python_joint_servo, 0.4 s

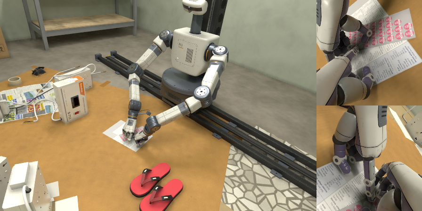R joints 48 14 -77 62 32 -36 31, 622 -2 1, 5 2 -100, 86 50 5, 28, tips 16 17 106, 16 76 108, 7 43 74, -10 40 66, -21 39 60. L joints 63 18 -96 49 101 -46 -52, 606 99 3, -6 21 -98, -26 94 21, 2, tips 33 -78 95, 28 -149 90, 5 -40 64, -10 -38 59, -22 -38 55. Torso joints 17. Base. Camera 1329 776 962, -65 -53 -55, -67 74 7
right.servo_j([0.838, 0.249, -1.345, 1.088, 0.560, -0.634, 0.548])
right.gripper.move(0.028)
right.move_thumb(0.016, 0.017, 0.106)
right.move_index(0.016, 0.076, 0.108)
right.move_middle(0.007, 0.043, 0.074)
right.move_ring(-0.010, 0.040, 0.066)
right.move_little(-0.021, 0.039, 0.060)
left.servo_j([1.100, 0.307, -1.676, 0.851, 1.759, -0.795, -0.916])
left.gripper.move(0.002)
left.move_thumb(0.033, -0.078, 0.095)
left.move_index(0.028, -0.149, 0.090)
left.move_middle(0.005, -0.040, 0.064)
left.move_ring(-0.010, -0.038, 0.059)
left.move_little(-0.022, -0.038, 0.055)
torso.move(0.017)
base.move(0.000, 0.000, 0.000)

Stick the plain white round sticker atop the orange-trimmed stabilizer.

right.servo_j([0.836, 0.254, -1.343, 1.094, 0.566, -0.630, 0.547])
right.move_ring(-0.010, 0.040, 0.065)
right.move_little(-0.021, 0.039, 0.059)
left.servo_j([1.175, 0.233, -1.773, 0.831, 1.659, -0.901, -0.746])
left.gripper.move(0.000)
left.move_thumb(0.033, -0.078, 0.094)
left.move_index(0.027, -0.144, 0.095)
left.move_middle(0.005, -0.039, 0.065)
